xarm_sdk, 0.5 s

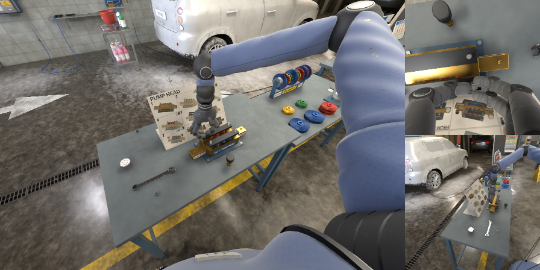R 681 -183 104, 0 0 -100, -9 100 0, 3, tips 0 -15 159, 15 11 160, -15 10 160. Base. Head -15 46. Camera 134 -26 697, 67 -18 -72, -26 -97 0
arm.set_servo_cartesian([681.1, -183.1, 103.7, 179.9, 0.2, -175.1])
arm.set_gripper_position(17)
arm.move_thumb(0.0, -15.1, 158.5)
arm.move_index(15.2, 10.7, 160.2)
arm.move_middle(-15.2, 10.2, 160.4)
base.move(0.0, 0.0, 0.0)
head.move(-14.9, 46.1)

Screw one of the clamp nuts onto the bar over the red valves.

arm.set_servo_cartesian([679.8, -182.8, 102.3, 179.9, 0.1, -231.0])
arm.set_gripper_position(0)
arm.move_thumb(0.0, -9.3, 155.5)
arm.move_index(15.2, 5.9, 157.9)
arm.move_middle(-15.2, 6.1, 158.0)
base.move(-0.1, 0.0, 0.0)
